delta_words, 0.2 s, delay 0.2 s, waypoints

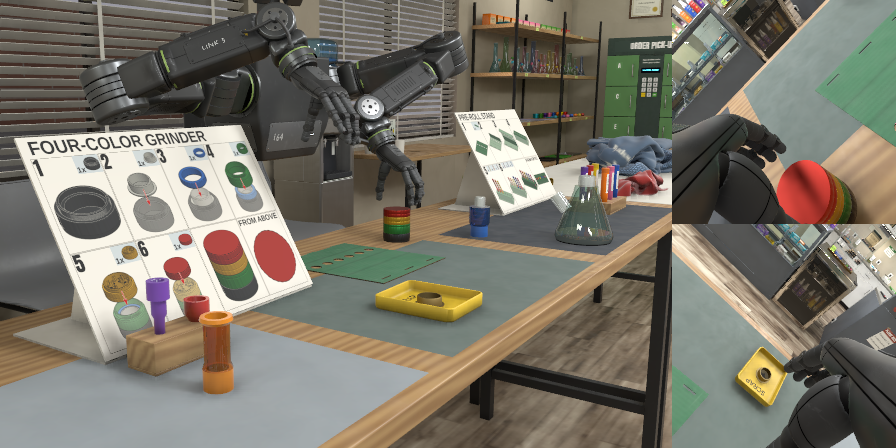R -11 72 1180, 0 100 0, 83 0 -56, 81, tips 13 -10 103, 18 89 104, 3 89 105, -11 90 102, -24 88 86. L 129 226 1532, -3 100 1, -77 -2 64, 75, tips 12 4 104, 17 -83 105, 3 -83 105, -11 -83 103, -23 -83 89. Base. Camera 319, 0 18 98, 100 0 0

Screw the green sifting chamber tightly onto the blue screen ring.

R left 1 tipaway 0 L right 3 near 2 ccw 61 tipright 1 open 1t500501500i500500500m499500500r500500500l500500500 B500500500
